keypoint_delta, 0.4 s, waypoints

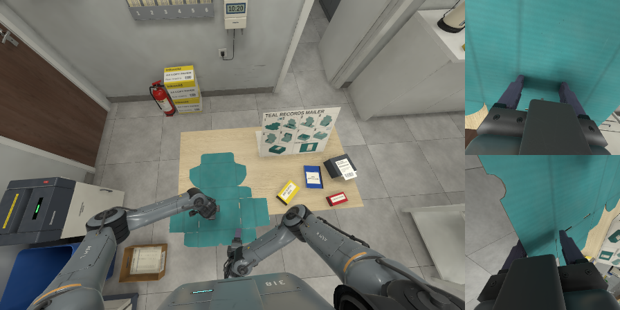R 34 937 -111, 13 82 56, -6 -56 83, 67. L -111 931 27, 0 100 0, 7 0 -100, 74. Base. Camera 1746, 0 93 36, 100 0 0

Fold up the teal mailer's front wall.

R509454537478508459478540466 L499508499500500495500500504 B500500500
